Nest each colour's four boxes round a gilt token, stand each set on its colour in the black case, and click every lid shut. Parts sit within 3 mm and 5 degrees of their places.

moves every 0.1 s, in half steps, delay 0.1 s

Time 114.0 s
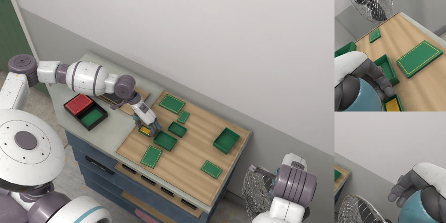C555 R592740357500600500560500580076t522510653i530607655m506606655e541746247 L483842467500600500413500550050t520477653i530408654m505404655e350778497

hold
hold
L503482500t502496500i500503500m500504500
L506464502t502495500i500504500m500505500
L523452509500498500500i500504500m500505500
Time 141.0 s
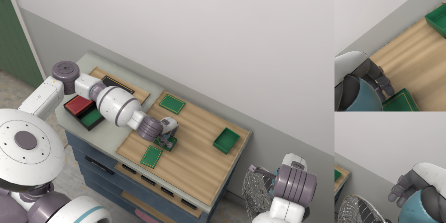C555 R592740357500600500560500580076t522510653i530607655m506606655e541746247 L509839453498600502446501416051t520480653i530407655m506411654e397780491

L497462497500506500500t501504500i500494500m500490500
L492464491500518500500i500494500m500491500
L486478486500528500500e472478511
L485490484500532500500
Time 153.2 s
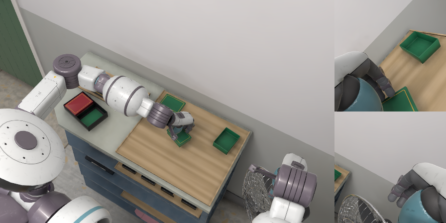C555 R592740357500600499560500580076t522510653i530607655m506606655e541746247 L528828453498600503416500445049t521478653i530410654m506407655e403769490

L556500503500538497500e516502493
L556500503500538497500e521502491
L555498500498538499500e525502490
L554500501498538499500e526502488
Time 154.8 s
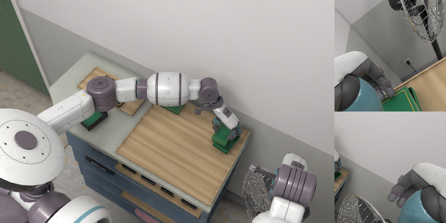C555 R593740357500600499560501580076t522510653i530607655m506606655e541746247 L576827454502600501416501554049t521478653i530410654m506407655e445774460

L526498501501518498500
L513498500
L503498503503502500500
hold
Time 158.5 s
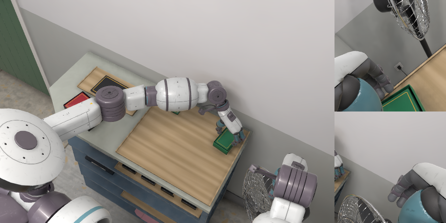C555 R593740357500600500560500580076t522510653i530607655m506606655e541747247 L578833455503600502420501560068t521486653i530398654m505398655e445776460

L456496539500466500500
L454500542498464499500
L454502542498464499500
L455502540500464500500e437478549
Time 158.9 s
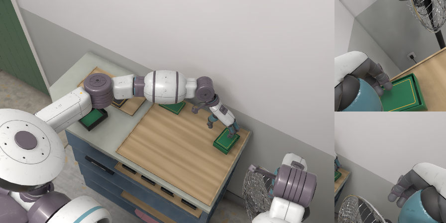C555 R592740357500600500560500580076t522510653i530607655m506606655e541747247 L568832463502600503407501538076t521491653i530394654m505394655e430774474

L455502540500464500500e442472543
L455502540500464500500e445472537
L455502540500464500500e449476532
L455502540500464500500e451476529
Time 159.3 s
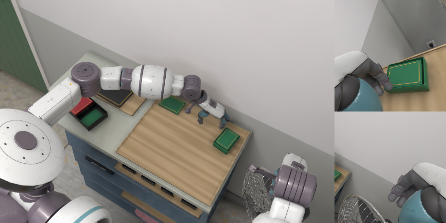C555 R592740357500600500560500580076t522510653i530607655m506606655e541747247 L558832472501600504401501511076t521491653i530394654m505394655e417768483

L454502542500464500500e454478526
L455502543500464500500e458480522
L457502542500464500500e460482519
L455502540500464500500e464484517
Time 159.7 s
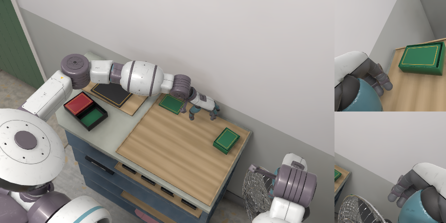C555 R592740357500600500560500580076t522510653i530607655m506606655e541747247 L548833482501600503401501483076t521491653i530394654m505394655e408763488

L455502540502464501500
L455502540502464501500
L455502540500464500500
L454502542500464500500e475492510
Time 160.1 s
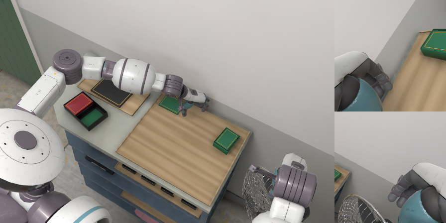C555 R592740357500600500560500580076t522510653i530607655m506606655e541747247 L538833491500600504410501457076t521491653i530394654m505394655e400762491

L455502540500464503500e474488509
L457502542500464503500e481492507
L456502539502464501500e482496506
L457500542502464501500e479496506
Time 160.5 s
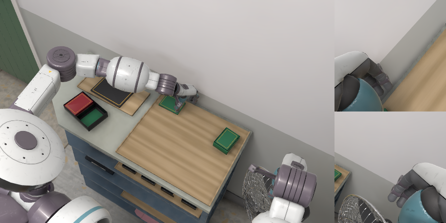C555 R592740357500600500560500580076t522510653i530607655m506606655e541746247 L528834500498600503425501434076t521491653i530394654m505394655e394760493

L458504537502466501500e483498504
L459504533502468501500e486498504
L471498528502476501500
L479504519499484502500
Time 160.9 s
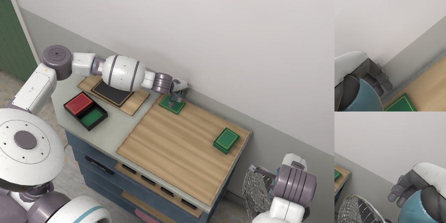C555 R592740357500600500560500580076t522510653i530607655m506606655e541747247 L519834508498600503444501417076t521491653i530394654m505394655e391760494

L491502511499492502500
hold
L501500498502500501500m500499500
hold
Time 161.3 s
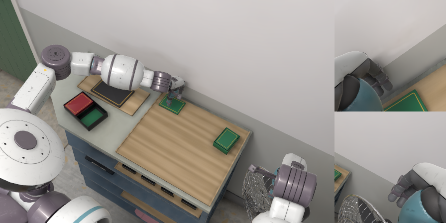C555 R592740357500600500560500580076t522510653i530607655m506606655e541746247 L517834510497600502449500414076t521491653i530394654m505394655e390760494

L500502500
L500518500
L500534500
L502542501
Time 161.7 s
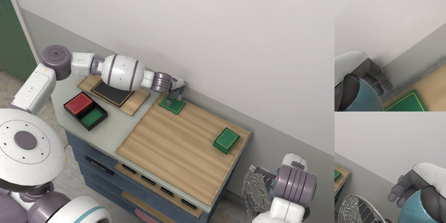C555 R592740357500600500560500580076t522510653i530607655m506606655e541746247 L517837510496600503449501414077t521491653i530394654m505393655e391762494

L503540500e507514498
L501532498
L500520500
L499510502
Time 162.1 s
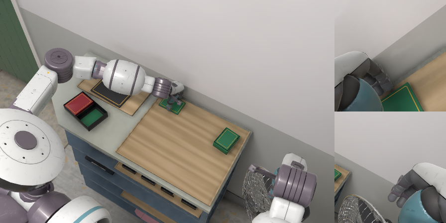C555 R593740357500600500560500580076t522510653i530607655m506606655e541746247 L518844510496600503449501414077t521491653i530394654m505393655e392765494

hold
hold
Lt500496500i500504500m500504500
Lt500493500i500507500m500507500
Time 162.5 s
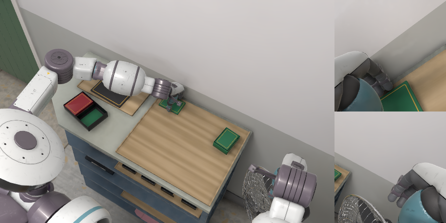C555 R592740357500600500560500580076t522510653i530607655m506606655e541746247 L517845510497600503449501414076t522491653i530395654m505394655e392765494

Lt500490500i500510500m500510500
Lt500488500i500499500m500511500
Lt500489500m501500500
Lt500498500i500503500m500502499
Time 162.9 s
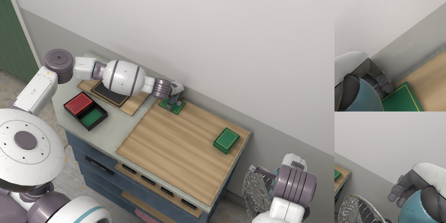C555 R592740357500600500560500580076t522510653i530607655m506606655e541746247 L517845510497600503448501414065t521484654i530397655m506400655e392765494

L500504500500498500500t500491499i500511500m500505499
Lt501484498i500515499m500508498
Lt501481497i500512498m500509498
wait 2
L500500500
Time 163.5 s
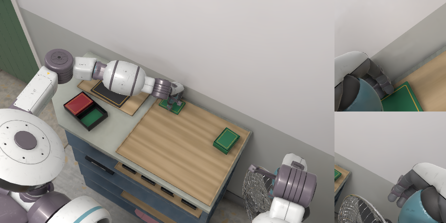C555 R592740357500600500560500580076t522510653i530607655m506606655e541746247 L518845510497600503449501414062t521484653i530403654m506399655e392765494

L500496500
L500484500
L500470500
L504448495500504500500
L509434489500508500500e500460500
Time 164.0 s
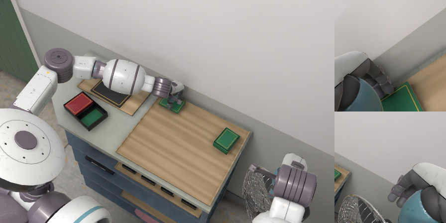C555 R592740357500600500560500580076t522510653i530607655m506606655e541746247 L518840510497600503449501414062t521484653i530403654m506400655e391763494

L524442478500518500500
L541462467500530500500
L547486461499536502500
L548492462500536500500
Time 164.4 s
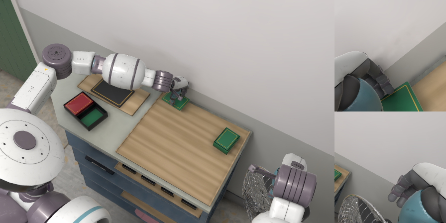C555 R592740357500600500560500580076t522510653i530607655m506606655e541746247 L524830504497600504435501424062t521484653i530403654m506400655e394758493

L547498461500536500500e525500492
L547500461498536499500e525500492
L547498461498536499500e526502491
L545498460498536499500
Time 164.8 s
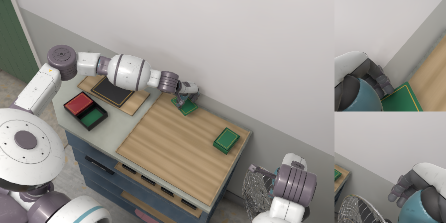C555 R592740357500600499560500580076t522510653i530607655m506606655e541746247 L534829496498600504417500445062t521484653i530403654m506400655e400758491

L547496461498536499500
L545502460498536499500
L547500461500536500500
L545498462500534500500e537508484
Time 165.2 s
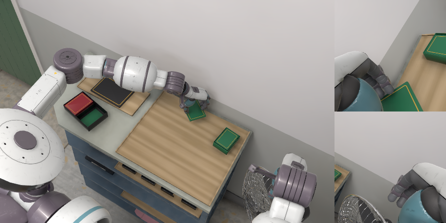C555 R592740357500600499560500580076t522510653i530607655m506606655e541746247 L544829487499600504405500470062t521484653i530403654m506400655e407761488

L547496461498534499500e538508483
L547498461498536499500e541514480
L547498461498536499500
L545500460500536500500
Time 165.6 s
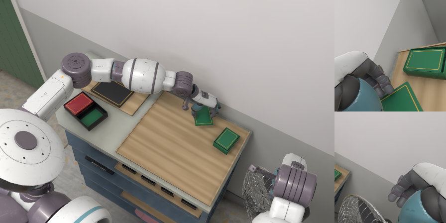C555 R592740357500600499560500580076t522510653i530607655m506606655e541746247 L555828478500600504400500496062t521484653i530403654m506400655e416764484

L547500461500536500500
L547498461498536499500
L547500461500536497500
L547498461501536498500e562516455
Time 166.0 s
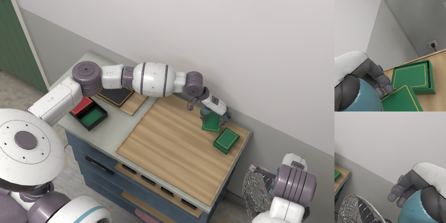C555 R592740357500600499560500580076t522510653i530607655m506606655e541746247 L565828469502600503403501524062t521484653i530403654m506400655e428770476

L545498460500536500500e565510448
L547496461500534500500
L545500462500532500500
L540500466502530501500
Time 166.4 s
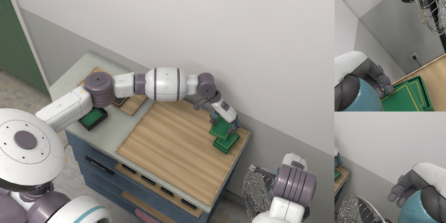C555 R592740357500600499560500580076t522510653i530607655m506606655e541746247 L575827461503600503413501549062t521484653i530403654m506400655e443772463

L531498473503524500500
L521498481501518498500
L511500491
hold
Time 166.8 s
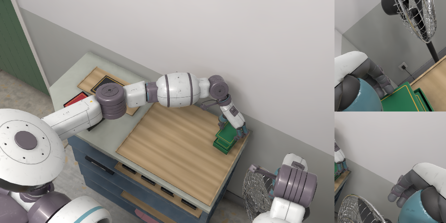C555 R593740357500600499560500580076t522510653i530607655m506606655e541746247 L581827455503600503422501563062t521484653i530403654m506400655e452772453

L500498503
hold
L498502499
L494518492
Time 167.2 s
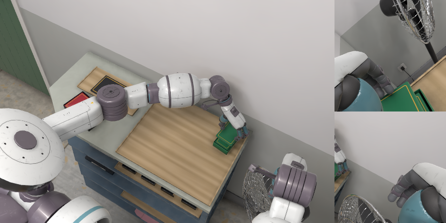C555 R592740357500600500560500580076t522510653i530607655m506606655e541746247 L581827455503600503422501562062t521484653i530403654m506400655e451772453

L488534487
L489538491
L493536496500502500500
L497530497e503510500
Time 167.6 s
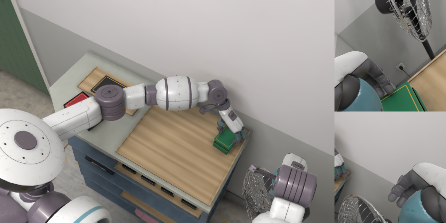C555 R592740357500600500560500580076t522510653i530607655m506606655e541746247 L579834453503600503422501562062t521484653i530403654m506400655e449777455

L501526498
L501524498
L500526500
L499536502499500502500
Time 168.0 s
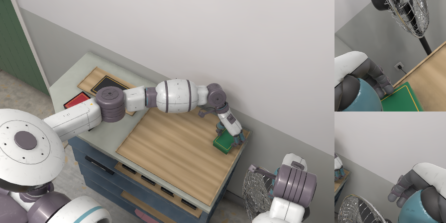C555 R592739356500600500560500580076t522510653i530607655m506606655e541746247 L579838453504600503422501563062t520484653i530404654m505400655e449779455

L499542502
L500544503
L500542503
L500532503
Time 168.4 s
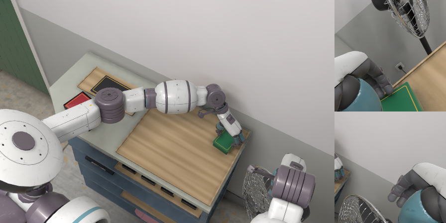C555 R591739356500600500560500580076t522510653i530607655m506606655e541747247 L579838453504600503422502563062t519485653i529404654m505400654e449779454

L500520503
L500512503
L499504502
L499502502
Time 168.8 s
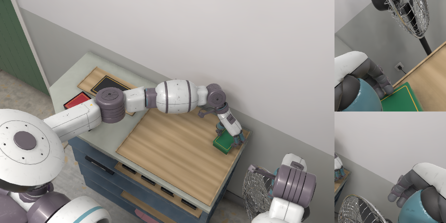C555 R592740357500600500560500580076t522510653i530607655m506606655e541746247 L579838453504600502422501563062t520485653i530404654m506400654e449779455

L500500500
L500494500
L500486500
L500468500
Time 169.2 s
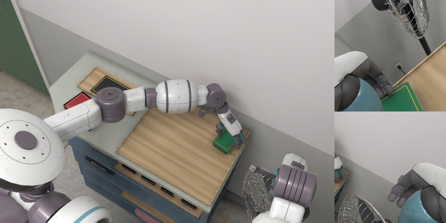C555 R593740357500600500560500580076t522510653i530607655m506606655e541746247 L579837453503600502422501563062t520484653i530404654m506400655e449778455

L500454500e499468507
L500450500
L500456500
L500476500
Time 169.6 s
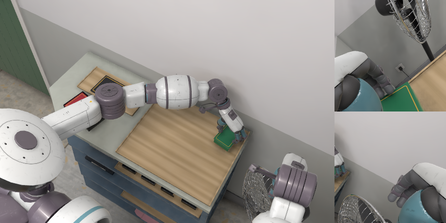C555 R592740357500600500560500580076t522510653i530607655m506606655e541746247 L579828453503600503422501563062t520484653i530404654m506400655e449772456

hold
hold
hold
L498498499
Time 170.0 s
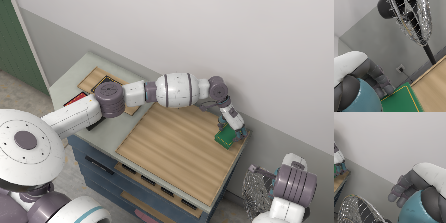C555 R593740357500600500560500580076t522510653i530607655m506606655e541746247 L579826453503600502422501563062t520484653i530404654m506400655e449772456

L496498499
L480498504
L460500510
L432500515
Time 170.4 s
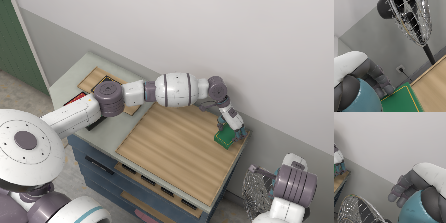C555 R593740356500600500560500580076t522510653i530607655m506606655e541747247 L577826454503600503422501563062t520484653i530404654m506400655e444773462

L412498520e410506581
L402496522e401502579
L398496521499502502500e401502570
L397500520499502502500e401506563
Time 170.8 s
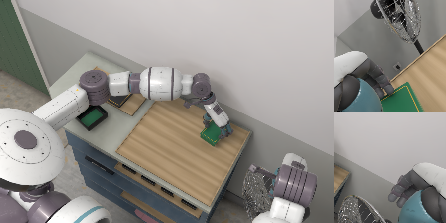C555 R592740357500600500560500580076t522510653i530607655m506606655e541747247 L557826458504600503422501563062t520484653i530404654m506400655e423774479

L398498521e401506555
L398498521e402504548
L398498521499502502500e401502542
L397500522e404502536
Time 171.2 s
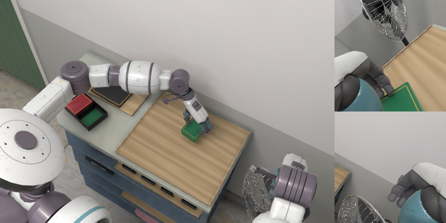C555 R593740357500600500560500580076t522510653i530607655m506606655e541747247 L535826462504600503423501563062t520484653i530404654m506400655e401775490

L397498522e403504530
L398498521e401500526
L398500521499502502500e402498522
L400498522e402500516
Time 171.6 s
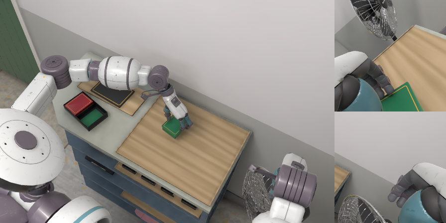C555 R592740357500600500560500580076t522510653i530607655m506606655e541747247 L513826467504600503423501564062t520484653i530404654m506400655e378775496

L398498521e402502511
L397498522e400500507
L397498522499502502500e401498502
L398500521e402498498
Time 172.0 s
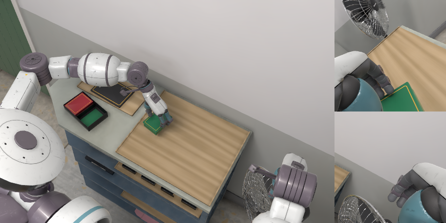C555 R592740357500600500560500580076t522510653i530607655m506606655e541747247 L490826472504600503424501565062t520484653i530404654m506400655e356775498

L398498521e403496494
L397498522e400498488
L398498524e401496484
L398498524499502502500e406492481
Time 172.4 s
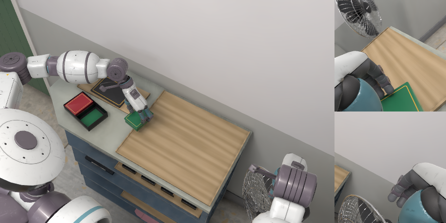C555 R593740357500600500560500580076t522510653i530607655m506606655e541747247 L468826476504600503424501565062t520484653i530404654m506400655e334775495

L398498521e407492476
L398498521e404490471
L398498521e405488466
L398498524e411488463
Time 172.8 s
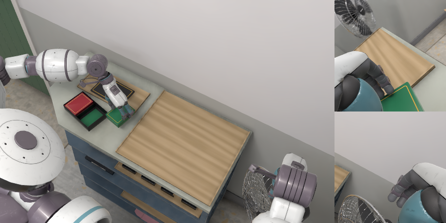C555 R593740357500600500560500580076t522510653i530607655m506606655e541747247 L446826481504600503425501566062t520484653i530404654m506400655e312773489

L400498522499502502500e413488460
L404498520e422486459
L412500520e429484460
L432498515
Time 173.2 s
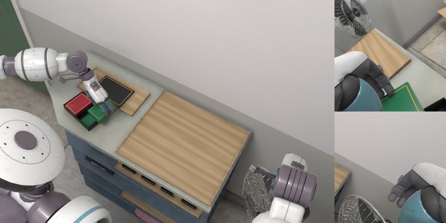C555 R592740357500600500560500580076t522510653i530607655m506606655e541747247 L424826485504600503425501566062t520484653i530404654m506400655e294770480

L453498509
L476500506
hold
hold
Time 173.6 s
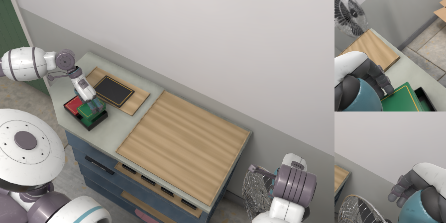C555 R592740357500600500560500580076t522510653i530607655m506606655e541746247 L415826487504600503425501566062t520484653i530404654m506400655e289769476

hold
hold
L493512489500502500500
L487526481500504500500
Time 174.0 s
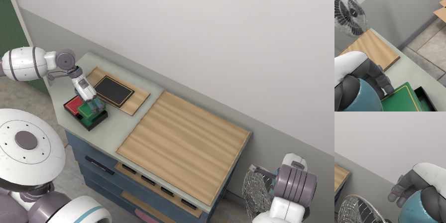C555 R592740357500600500560500580076t522510653i530607655m506606655e541746247 L415826487503600502425501566062t520484653i530404654m506400655e289769476

L490540487
L497544495
L498538499
L500526500
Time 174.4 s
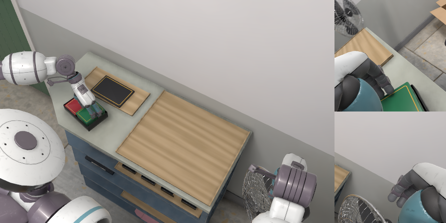C555 R592740357500600500560500580076t522510653i530607655m506606655e541746247 L414835485503600502426501567062t520484653i530404654m506400655e288771475

L500512500
hold
hold
hold
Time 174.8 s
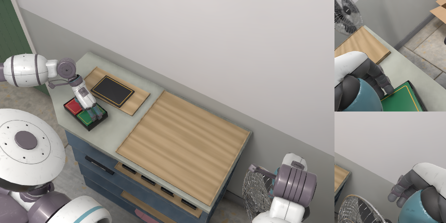C555 R592740357500600500560500580076t522510653i530607655m506606655e541746247 L414837485503600502426501567062t520484653i530404654m506400655e288771475

Lt499509500i500492500m500501500
Lt498513499i500490500m500501500
Li500489500m500499500
Lt499504499i500495500m500499500
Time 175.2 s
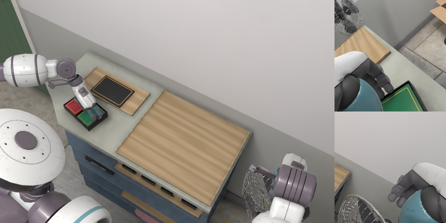C555 R592740357500600500560500580076t522510653i530607655m506606655e541746247 L414837485503600502426501567074t519493653i530396654m506401654e288771475

Lt501495500i500500501
L500502500t501493501i500502501
Lt501494501
Li500502500
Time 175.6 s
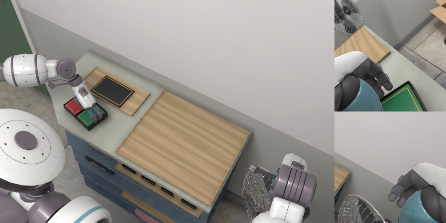C555 R592740357500600500560500580076t522510653i530607655m506606655e541746247 L414837485503600502426501567072t520490653i530395655m506400655e288771475

hold
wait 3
R502502501
R505504507501500498500
R508508509501500496500
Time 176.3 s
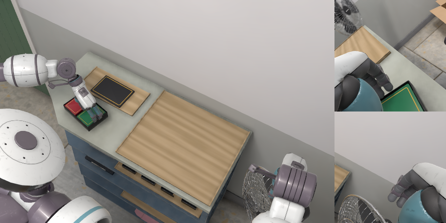C555 R593740357500600500560500580076t522510653i530607655m506606655e541746247 L414837485503600502426501567070t520488653i530396655m506400655e288771475

R510512513502500494500
R513516519506502492500
R515518523506502490500e503520500
R518522528506500490500
